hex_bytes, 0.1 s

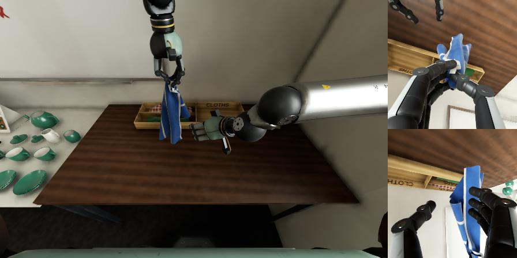R 36 373 372, -42 65 64, -83 0 -55, 60, tips 0 -40 145, 23 38 146, 0 38 147, -23 37 147. L -81 212 446, 0 100 9, -97 3 -25, 0, tips 0 5 142, 23 -2 143, 0 -14 148, -23 -5 145. Base. Head 0 46. Camera 615, 0 72 69, 100 0 0

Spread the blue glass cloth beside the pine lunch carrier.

80080080080080080086C800800800800800800800800800800800800800800800800800800FFF800800800800800800800800800800800800800800800800800
